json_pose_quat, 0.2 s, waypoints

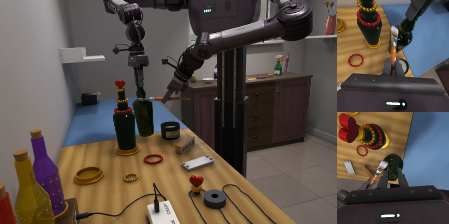R 330 -289 266, 0 0 -100, -55 -84 0, 26. L 329 -169 202, 1 -63 -77, -94 -26 20, 10. Base. Camera 1203 327 429, -84 -47 -27, -47 88 -6
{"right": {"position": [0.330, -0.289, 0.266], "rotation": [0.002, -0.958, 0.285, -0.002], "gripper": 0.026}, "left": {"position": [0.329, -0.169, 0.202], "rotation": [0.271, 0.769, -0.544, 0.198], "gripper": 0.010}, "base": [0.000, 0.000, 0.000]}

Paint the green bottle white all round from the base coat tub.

{"right": {"position": [0.330, -0.289, 0.268], "rotation": [0.001, -0.867, 0.498, -0.001], "gripper": 0.000}, "left": {"position": [0.330, -0.167, 0.202], "gripper": 0.000}}
